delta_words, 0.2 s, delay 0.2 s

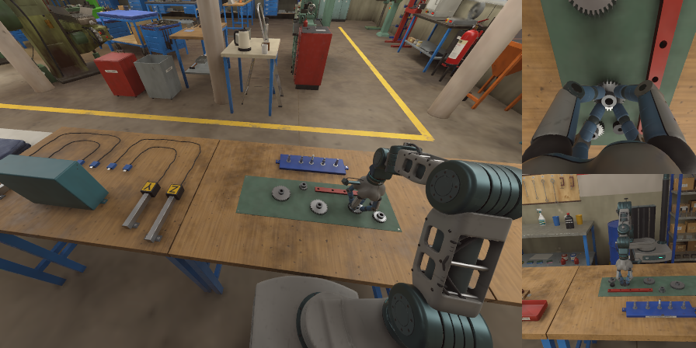R 414 666 434, 0 100 0, 80 0 61, 27, tips 0 -22 158, 25 0 158, 0 23 158, -23 0 158. Base. Camera 697, 0 74 68, 100 0 0

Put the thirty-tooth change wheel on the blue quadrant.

R right 0 close 20t500510497i490500495m500487495r513500495
